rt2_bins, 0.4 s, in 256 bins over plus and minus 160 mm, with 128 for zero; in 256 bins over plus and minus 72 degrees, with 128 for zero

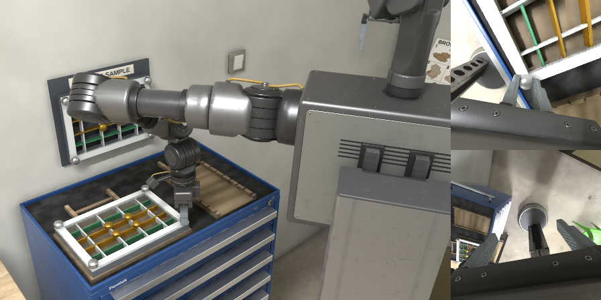R 488 11 497, 0 0 -100, 0 -100 0, 110. L 184 480 47, 0 -1 -100, 94 33 0, 24. Base. Camera -797 114 850, 85 22 -49, 26 -96 3

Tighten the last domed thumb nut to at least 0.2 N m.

0 128 128 128 128 128 128 0 128 128 128 128 127 44 255 128 128 128
